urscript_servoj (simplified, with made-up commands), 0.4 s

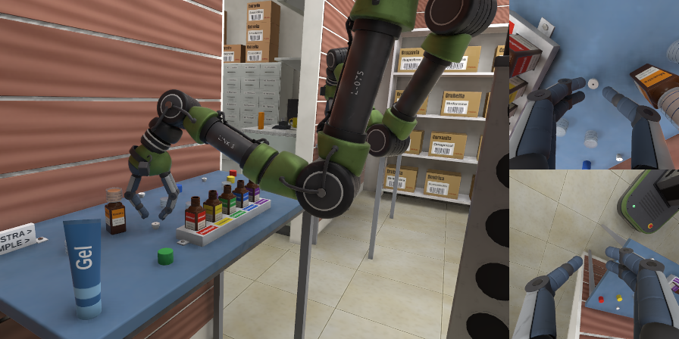R joints 17 20 124 -17 -111 -163, 501 -375 998, -5 5 -100, -70 71 7, 33, tips 0 -25 146, 12 24 146, -12 24 146. L joints 18 3 113 -16 -82 -156, 490 384 828, -3 -3 -100, 71 71 -4, 24, tips 0 21 145, 12 -20 146, -12 -21 146. Torso joints 568. Base. Camera -155 765 1091, 66 -72 -22, -73 -68 4
right: servoj([0.2961, 0.3545, 2.1632, -0.2968, -1.9313, -2.8386])
right: rq_move(189)
right: set_thumb([0.000, -0.025, 0.146])
right: set_index([0.012, 0.024, 0.146])
right: set_middle([-0.012, 0.024, 0.146])
left: servoj([0.3160, 0.0609, 1.9668, -0.2829, -1.4329, -2.7221])
left: rq_move(206)
left: set_thumb([0.000, 0.021, 0.145])
left: set_index([0.012, -0.020, 0.146])
left: set_middle([-0.012, -0.021, 0.146])
set_torso([0.568])
set_base([0.000, 0.000, 0.0000])

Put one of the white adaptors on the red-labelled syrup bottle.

right: rq_move(188)
right: set_thumb([0.000, -0.026, 0.146])
right: set_index([0.012, 0.025, 0.147])
right: set_middle([-0.012, 0.025, 0.147])
left: servoj([0.3175, 0.0497, 1.9548, -0.2801, -1.4074, -2.7149])
left: set_thumb([0.000, 0.020, 0.145])
set_base([0.000, 0.000, 0.0001])
